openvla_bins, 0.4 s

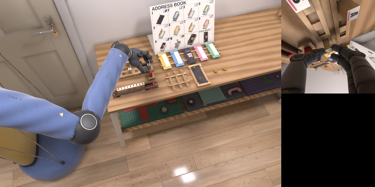R 48 -179 1272, 62 19 76, 5 -98 21, 15, tips 0 -19 177, 15 18 178, -15 18 178. Base. Camera 1067, -2 -51 -86

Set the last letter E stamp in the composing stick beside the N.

128 129 130 128 128 128 0 128 134 126 128 123 127 128 124 127 128 128 128
